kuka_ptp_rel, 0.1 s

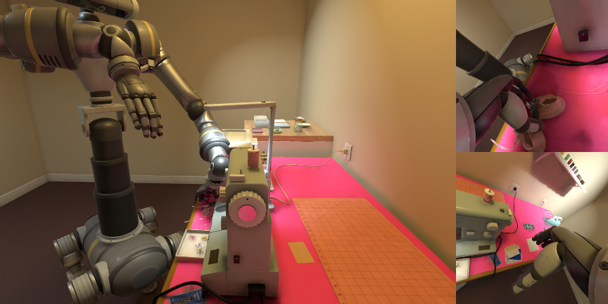R joints 84 32 -90 98 -130 74 -108, 594 -65 1142, 0 0 -100, 100 0 0, 81, tips 13 -10 103, 18 89 104, 3 90 105, -11 90 102, -24 88 86. L joints 31 27 -58 56 61 -92 -148, 387 251 763, 7 10 -99, 98 16 9, 16, tips 14 -19 90, 14 -59 91, 5 -37 62, -8 -34 55, -18 -33 50. Torso joints 381. Camera 1102 -279 1246, -72 63 -29, 66 75 -1

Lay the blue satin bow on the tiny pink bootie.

L: PTP_REL {A1 -0.09, A2 0.70, A3 0.19, A4 1.66, A5 0.21, A6 -0.74, A7 0.76}
L: GRIP(15.9)
